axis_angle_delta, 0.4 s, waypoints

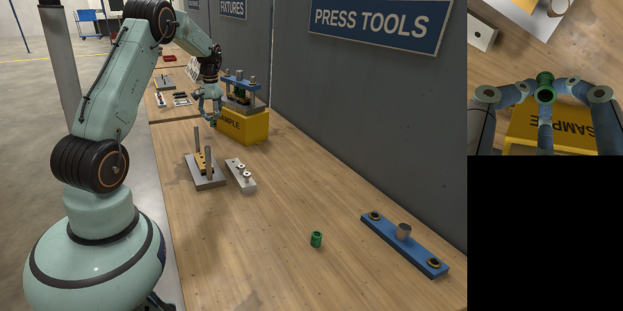R 384 443 167, 1 1 -100, -7 100 1, 20, tips 0 -18 146, 16 9 146, -15 9 146. Base. Camera 124 -617 608, 27 83 -50, 95 -32 -2

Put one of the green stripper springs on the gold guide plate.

position: -4.6 -8.5 3.2; rotation: -0.01 0.02 -1.00 19.0; gripper: 0.5; thumb: 0.0 2.7 -1.7; index: -3.2 -1.8 -2.5; middle: 3.3 -2.0 -2.6
base: 0.0 0.0 0.0
